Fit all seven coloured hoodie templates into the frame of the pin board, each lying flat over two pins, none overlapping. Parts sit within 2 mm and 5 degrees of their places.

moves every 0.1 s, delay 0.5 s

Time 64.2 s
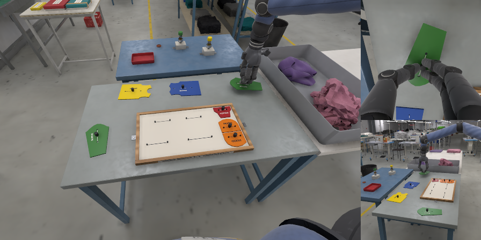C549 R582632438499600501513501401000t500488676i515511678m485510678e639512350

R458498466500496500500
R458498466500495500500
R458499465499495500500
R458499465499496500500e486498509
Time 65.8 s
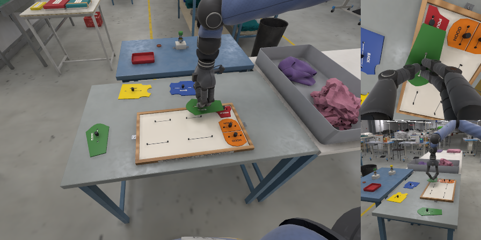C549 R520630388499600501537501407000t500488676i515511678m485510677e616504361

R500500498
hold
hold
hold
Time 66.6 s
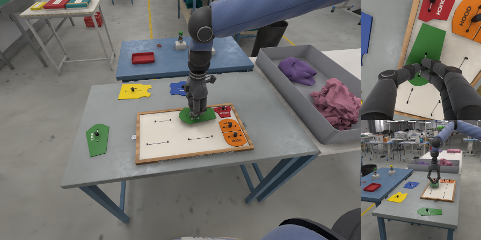C549 R515636384498600501540501408000t500488676i515511678m485510677e613508364

R498502500497502495500
R498502500497502494500
R499502501498502495500
R500503500
R500504499
R499503499
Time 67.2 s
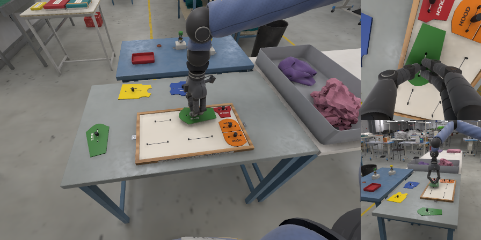C549 R515636384502600499538499407000t500488676i515511678m485510677e609507366

R499503499
R499498499
hold
hold
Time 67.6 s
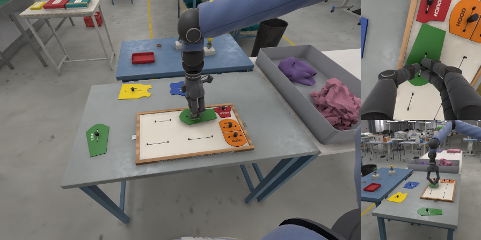C549 R515639385507600496536494407000t500488676i515511678m485510677e605508368

hold
hold
hold
R499495499
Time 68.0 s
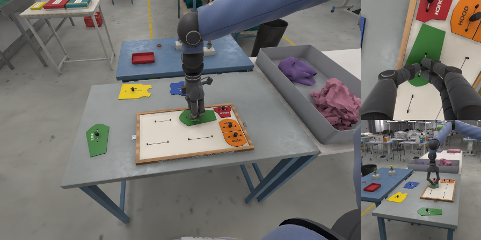C549 R515639385507600497536494407000t500488676i515511678m485510677e605508368

R499493499
R499492499
R500493499
R500495499
R499497499
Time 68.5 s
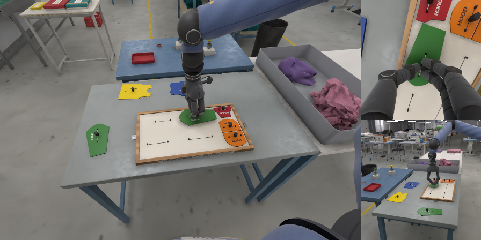C549 R515638384507600497536494407000t500488676i515511678m485510677e605508368

hold
hold
hold
hold
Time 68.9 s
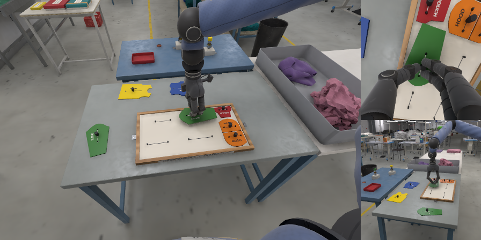C549 R515636385507600497536494407000t500488676i515511678m485510677e605507367

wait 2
R499501498
R499502498500499500500
R499502499
R500502499
R500503499
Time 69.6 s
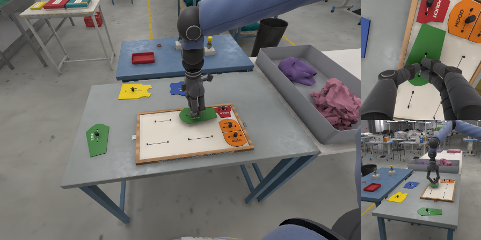C549 R515636385507600497536494407000t500488676i515511678m485510677e605506367

R499504499
R499504499
R499503499
R499503499
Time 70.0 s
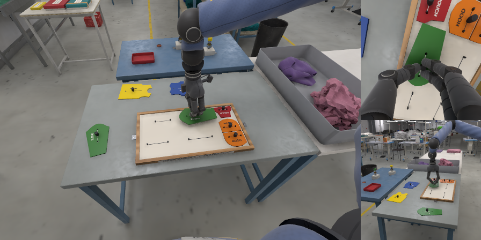C549 R515638384507600497537494407000t500488676i515511678m485510677e605508367

R499502498
R499501498
hold
hold
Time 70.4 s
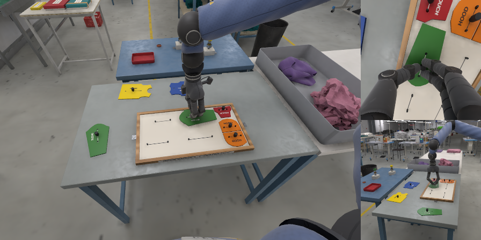C549 R515640384507600497537494407000t500488676i515511678m485510677e605509368

Rt500504498i500496498m500498499
Rt500499500i500500499m500502500
Rt500494501i500505500m500506501
Rt500493501i500506500m500507501
Ri500507501m500508501
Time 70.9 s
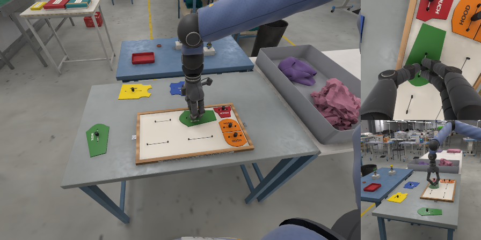C549 R515641384507600497537494407000t500488676i515511678m485510677e605510368

Ri500505500
Ri500502500m500502500
hold
Ri500499500m500499500
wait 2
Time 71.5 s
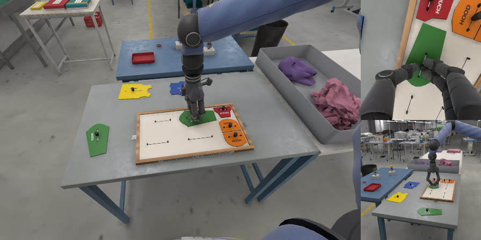C549 R515641384507600497537494407014t500481677i515518678m485518678e605510368

R499494499t500493500i500507500m500507500
R499488499i500507500
R500482499
R499480499e502489495
R494482502e498488497
R488486506500501500500
R479492513
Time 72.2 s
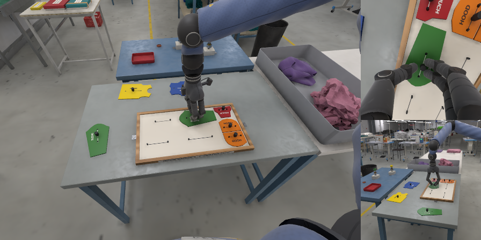C549 R515640384507600497537494407021t500478677i515521678m485521678e605509368

R471496518500501501500
R461498523
R456499526501501501500
R453500528501501501500e456504513
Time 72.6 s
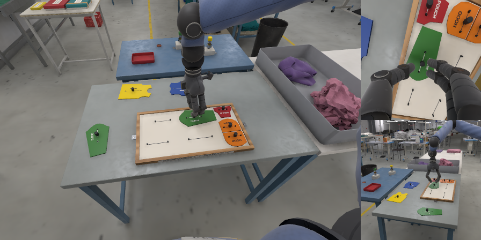C549 R512632386507600497536495407028t500474677i515525678m485525678e603504367

R452499529502501501500
R452498529502502502500
R452499528
R453499529
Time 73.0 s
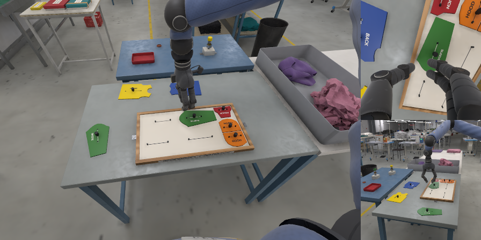C549 R497631395506600496535495406028t500474677i515525678m485525678e589505372

R452498529502501501500e451507505
R452499528502502502500e452508503
R453499529
R453499529502501502500
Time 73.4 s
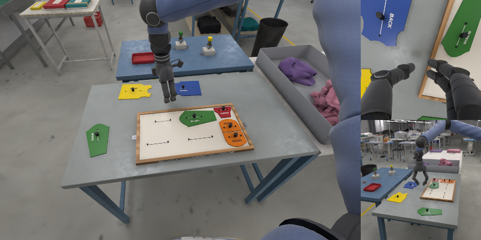C549 R477631408504600497533496406028t500474677i515525678m485525678e570507376

R453498528
R459501524502501501500
R466504520502501501500
R477507515502501501500
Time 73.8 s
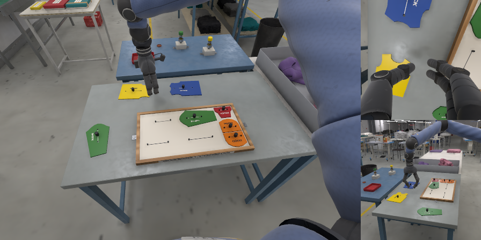C549 R457631421502600497531497405028t500474677i515525678m485525678e548510377

R486508509502501501500
R493507504
R497504500
hold
